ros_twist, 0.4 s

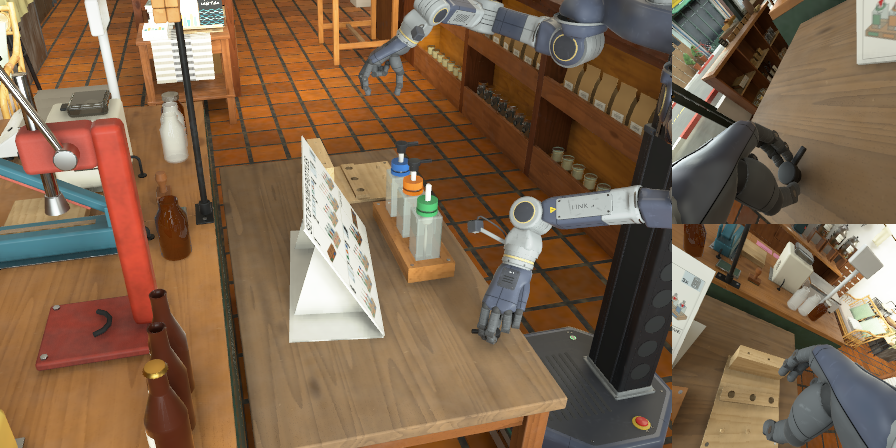R 546 -321 295, 0 0 -100, 93 -36 0, 59, tips 15 10 125, 24 84 125, 6 84 125, -10 40 66, -21 39 59. L 498 323 18, 0 1 -100, -69 -72 0, 27, tips 15 -26 124, 24 -67 125, 6 -67 125, -10 -40 66, -22 -39 59. Base. Camera 995 1209 861, -17 -84 -52, -98 21 -2

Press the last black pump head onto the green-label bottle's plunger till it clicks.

right_twist: {linear: {x: 0.000, y: 0.000, z: 0.000}, angular: {x: 0.00, y: 0.00, z: 0.00}}
right_gripper: {position: 0.060}
right_thumb: {thumb_x: 0.000, thumb_y: 0.000, thumb_z: 0.000}
right_index: {index_x: 0.000, index_y: 0.000, index_z: 0.000}
right_middle: {middle_x: 0.000, middle_y: 0.000, middle_z: 0.000}
right_ring: {ring_x: 0.000, ring_y: 0.000, ring_z: 0.000}
right_little: {little_x: 0.000, little_y: 0.000, little_z: 0.000}
left_twist: {linear: {x: 0.000, y: 0.000, z: 0.000}, angular: {x: 0.00, y: 0.00, z: 0.00}}
left_gripper: {position: 0.008}
left_thumb: {thumb_x: 0.002, thumb_y: -0.031, thumb_z: -0.011}
left_index: {index_x: -0.002, index_y: 0.011, index_z: -0.004}
left_middle: {middle_x: 0.000, middle_y: 0.014, middle_z: -0.007}
left_ring: {ring_x: 0.000, ring_y: 0.000, ring_z: -0.008}
left_little: {little_x: 0.002, little_y: -0.003, little_z: -0.005}
cmd_vel: {linear: {x: 0.000, y: 0.000}, angular: {z: 0.000}}
